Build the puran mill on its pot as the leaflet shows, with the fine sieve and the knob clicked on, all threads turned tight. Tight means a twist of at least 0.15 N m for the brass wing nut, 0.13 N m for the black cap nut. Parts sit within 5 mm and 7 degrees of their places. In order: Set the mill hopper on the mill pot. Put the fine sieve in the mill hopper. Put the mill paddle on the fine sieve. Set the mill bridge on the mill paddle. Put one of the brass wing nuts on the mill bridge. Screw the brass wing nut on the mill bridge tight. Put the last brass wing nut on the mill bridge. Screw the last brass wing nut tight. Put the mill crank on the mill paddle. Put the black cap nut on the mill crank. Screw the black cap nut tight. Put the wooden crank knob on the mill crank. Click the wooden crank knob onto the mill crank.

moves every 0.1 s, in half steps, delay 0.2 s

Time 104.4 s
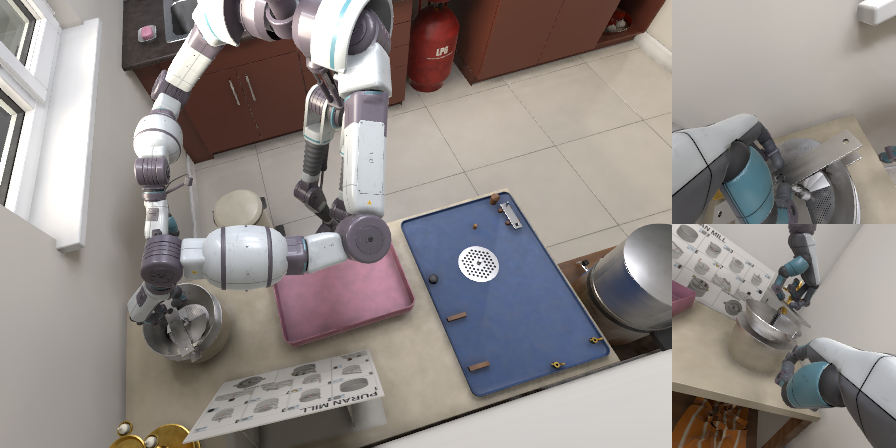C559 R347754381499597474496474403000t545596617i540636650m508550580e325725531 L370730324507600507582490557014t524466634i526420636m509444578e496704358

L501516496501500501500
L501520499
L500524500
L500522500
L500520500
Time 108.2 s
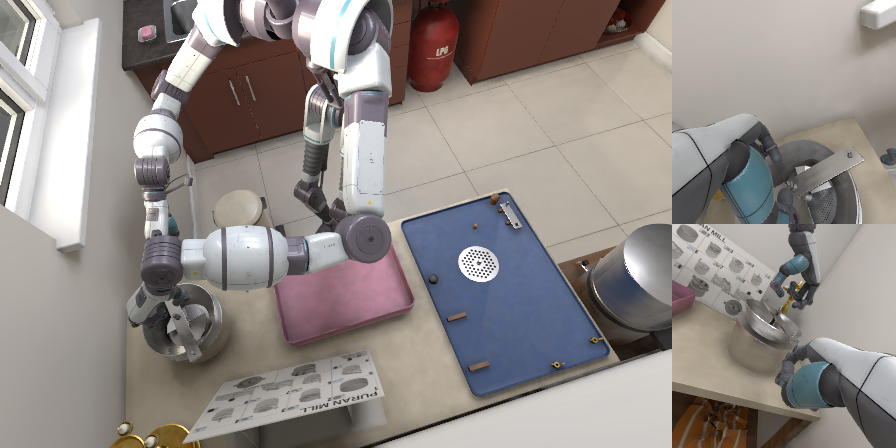C559 R347754381499597474496474403000t545596617i540636650m508550580e325725531 L370729324506600508582491557026t524474633i525410635m508446593e496704358

Le497508506
L499500501e485532522
Le471554536
Le461562546
Le457560548
Le455554551
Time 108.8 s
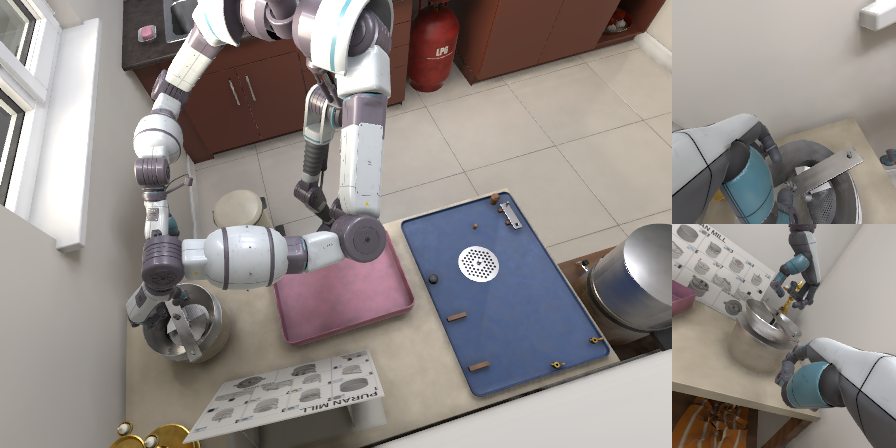C559 R347755381499597474496474403000t545596617i540636650m508550580e326725531 L370729324505600508582491557026t524474633i525410635m508446593e491713364

Le452554551
Le449548554
L499500501e446544554
Le445536552
hold
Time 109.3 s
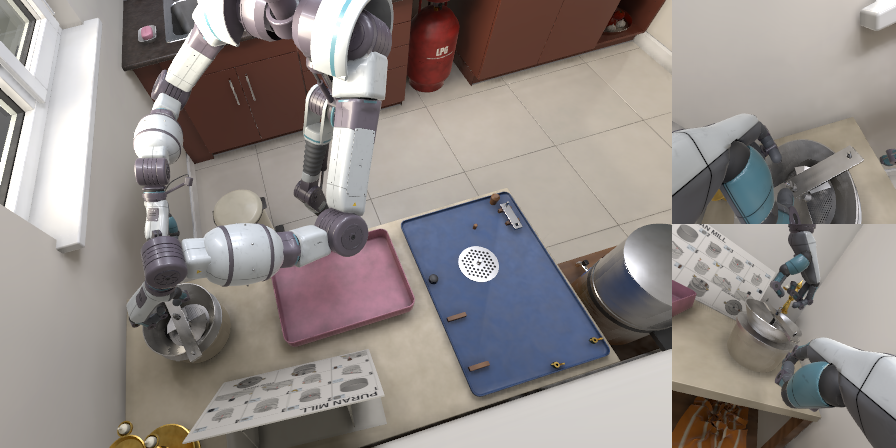C559 R347754380499597474496474403000t545596617i540636650m508550580e325725531 L370729324505600508582491557026t524474633i525410635m508446593e479726377

hold
hold
hold
hold
hold
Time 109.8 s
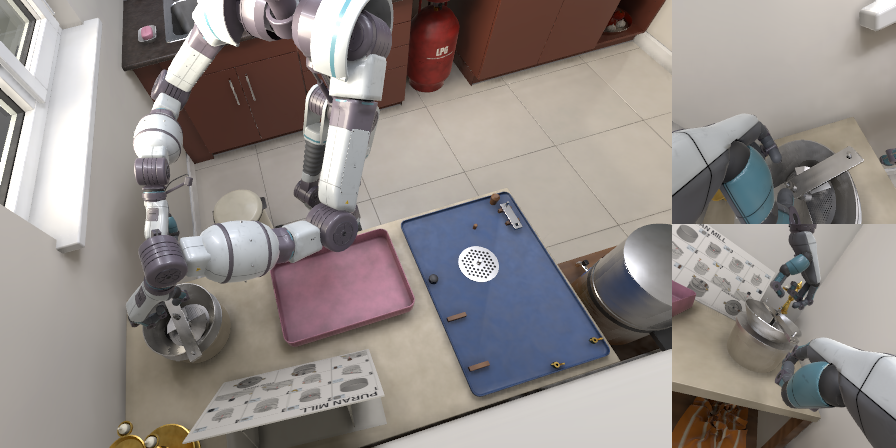C559 R347754381499597474496474403000t545596617i540636650m508550580e325725531 L371729324506600508582491557026t524474633i525410635m508446593e475728381

L516502498t500503501i499497501
L534502496500498500500t497506506i498494506e521514507
L565506493500496500500t497509512i497491512
L588506492500494500500t497510515i497490515
L609504488500492500500t500509513i499495512
L616504489500490500500t502506508
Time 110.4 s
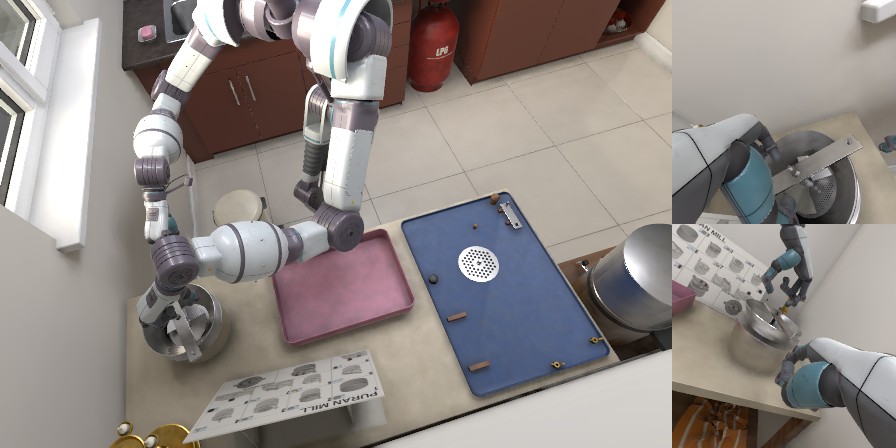C559 R347754381499597474496474403000t545596617i540636650m508550580e325725531 L382730323505600507580491559041t521483645i522399648m508446593e483732382

L619502489500490500500t502502503i500498502
L616502489501490499500t502500501i500497501
L616500489501490499500t501501500
L617500487501488499500t499501500
L619500489501488499500t498501500
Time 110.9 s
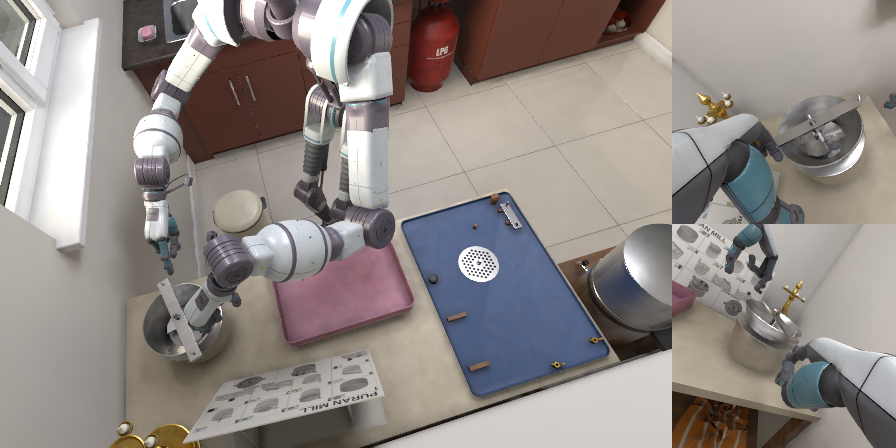C559 R347754381499597474496474404000t545596617i540636650m508550580e325725531 L411730320504600507575492566048t523489653i521394655m508446593e505737386

L619498489501488499500
L617496487501490499500e577502524
L617494487501490499500
L616496489501490499500
L617496490500488497500
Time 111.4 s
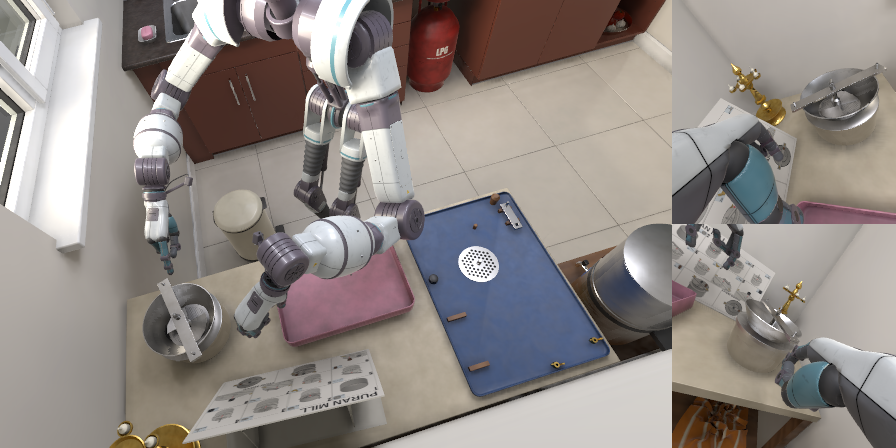C559 R347754381499597474496474404000t545596617i540636650m508550580e325725531 L444729318503600508568492573049t522489653i521394655m508446593e526738392

L616494489500488497500
L617492487501488499500e569494530
L617496487501490499500e563496532
L617496490501490499500
L617494490500488497500
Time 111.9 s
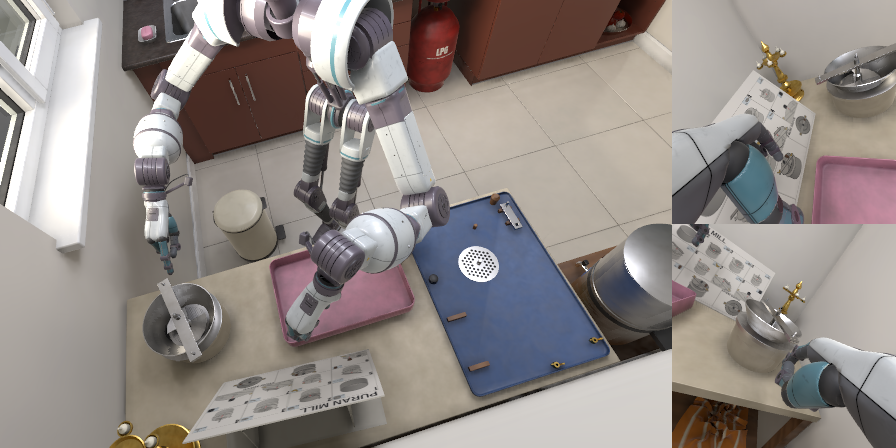C559 R347754381499597474496474403000t545596617i540636650m508550580e326725531 L473728315503600508560492579049t522489653i522394655m508446593e545737400

L617492490499488499500
L617494487500488500500
L617494487501490499500e545492531
L617494487500490497500e539492529
L616494489500490497500e539492529
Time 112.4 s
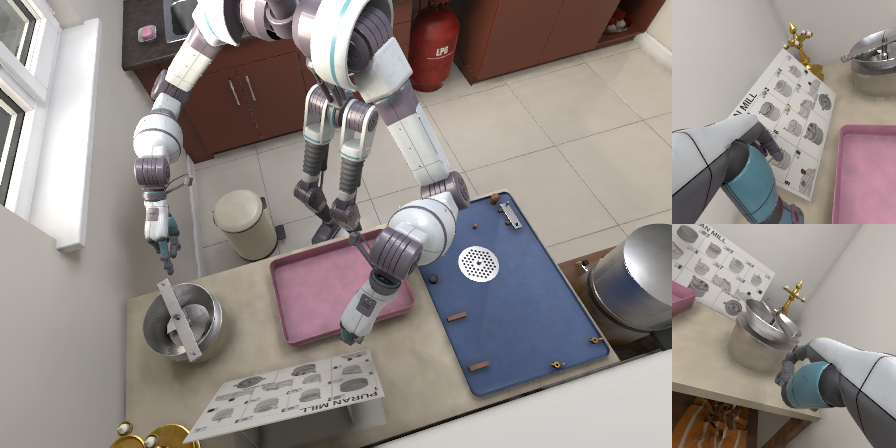C559 R347754381499597474496474404000t545596617i540636650m508550580e325725531 L500726313502600508553492584049t522489653i522394655m508446593e559735409

L617494490500488497500e539490526
L617494490501488499500e535488525
L617496490501488499500e533488523
L616498489500490497500e530486521
L617500490500490497500
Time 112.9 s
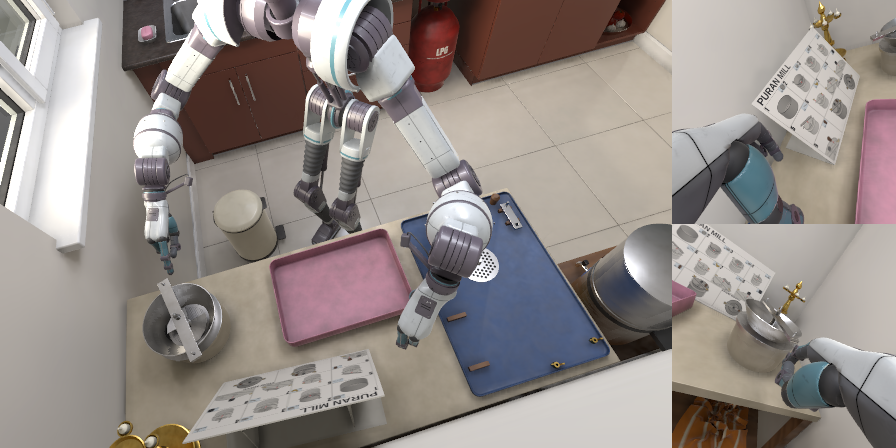C559 R347754381499597474496474404000t545596617i540636650m508550580e325725531 L533724311502600509544492590049t522489653i522394655m508446593e568733416

L616498489500488497500
L617500490500488497500
L617502490500488497500
L619504489500490497500
L616508489500490497500
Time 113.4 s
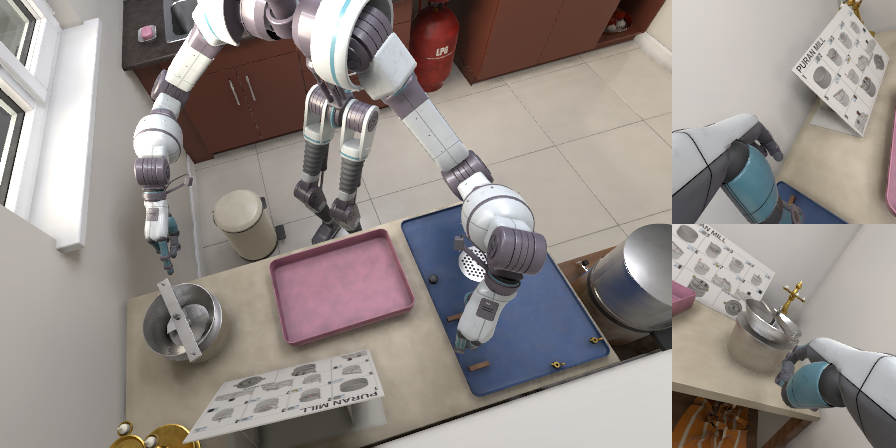C559 R347754381499597474496474404000t545596617i540636650m508550580e326725531 L562724308502600509535491593049t522489653i522394655m508446593e575729420

L616510489499490499500e518486504
L616512489499488499500e516486501
L614518490500488497500
L614524490500488497500
L612536490500488497500
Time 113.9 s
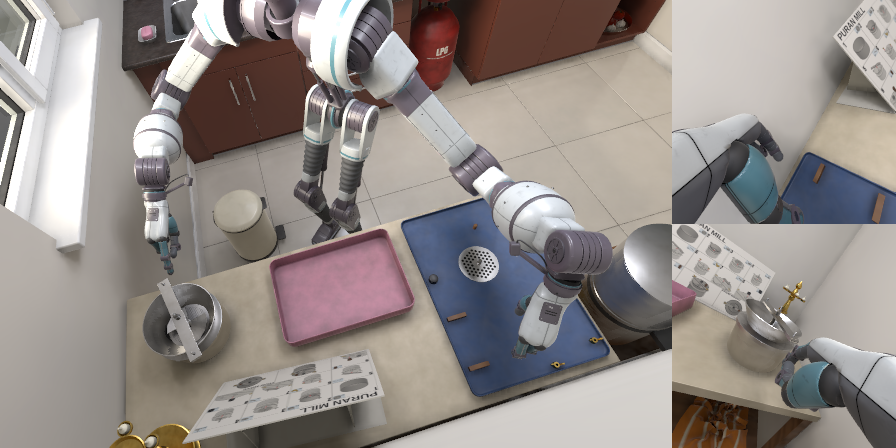C559 R347754381499597474496474404000t545596617i540636650m508550580e326725531 L589726306501600509527492596049t522489653i522394655m508446593e580725421

L609544490500490497500
L599560492500490497500
L585574492500490497500
L561586494500490497500
L538586498
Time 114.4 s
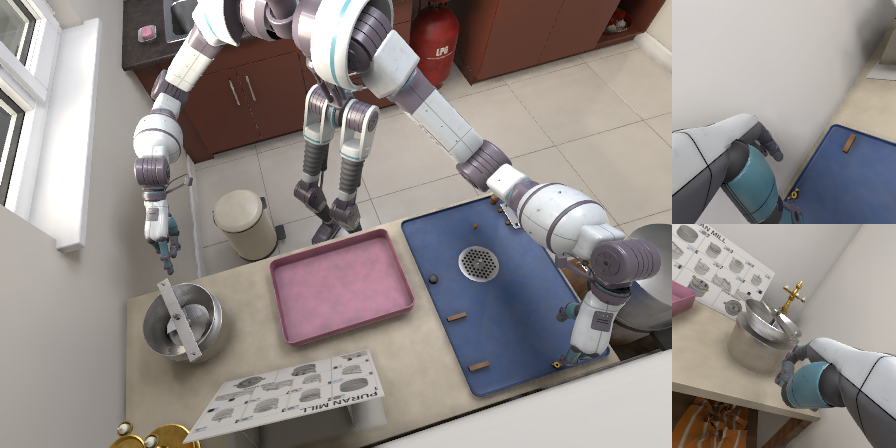C559 R347754381499597474496474403000t545596617i540636650m508550580e326725531 L615739304500600509518491598049t522489653i522394655m508446593e584721421

L517570500
L506548500499498499500
L499522499
hold
hold
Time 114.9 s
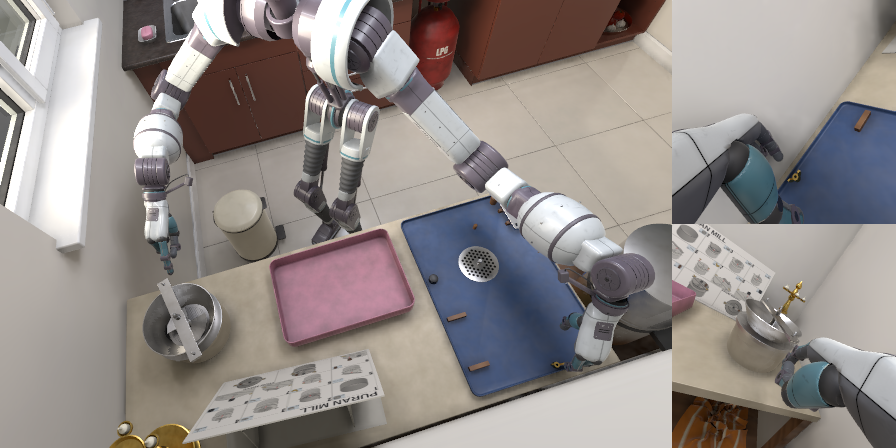C559 R347754381499597474496474403000t545596617i540636650m508550580e326725531 L620754304500600509514491599049t522489653i522394655m508446593e582724422

hold
hold
L503514497
L506528494
L508550491
L510560490499502499500
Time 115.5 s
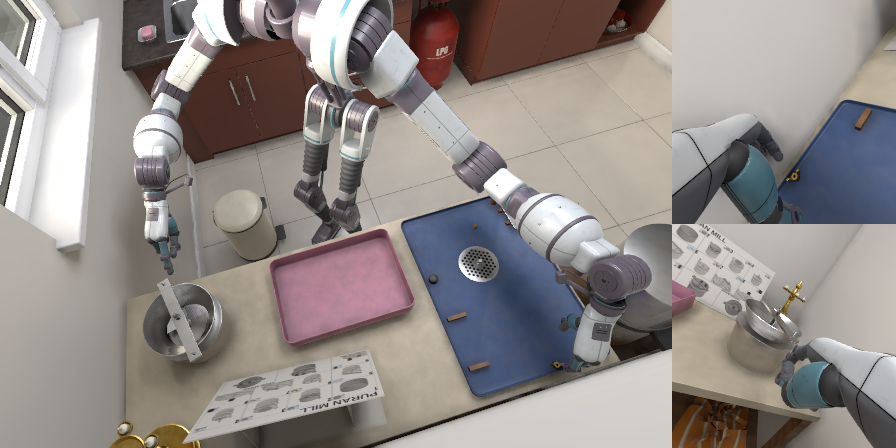C559 R347754381499597474496474403000t545596617i540636650m508550580e326725531 L621756303501600509514491599049t522489653i522394655m508446593e581724422

L507560493
L503546497
L500530500
L499518501
L500508503
